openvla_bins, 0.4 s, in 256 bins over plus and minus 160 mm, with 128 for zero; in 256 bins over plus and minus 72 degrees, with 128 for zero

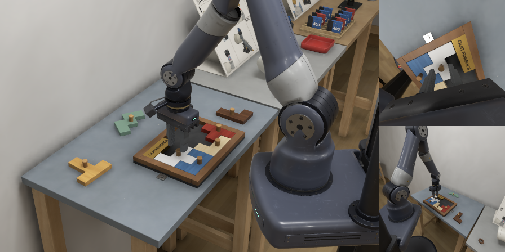R -32 50 1430, -1 83 55, -77 -36 53, 35. Base. Camera 887, 1 -84 -55

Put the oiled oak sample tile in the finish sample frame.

76 120 113 128 128 128 92 128 128 128
